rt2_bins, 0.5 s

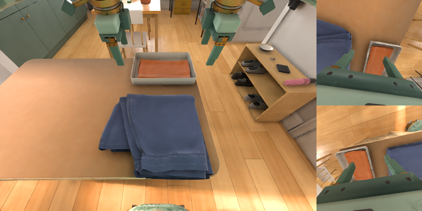R 600 -159 192, 18 0 -98, -98 0 -18, 87. L 600 117 192, 20 -1 -98, 98 0 20, 86. Base. Head 0 53. Camera 214 0 406, 61 0 -80, 0 -100 0

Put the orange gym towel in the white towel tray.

0 84 100 159 129 141 128 1 85 165 158 130 140 128 1 128 128 128 128 128
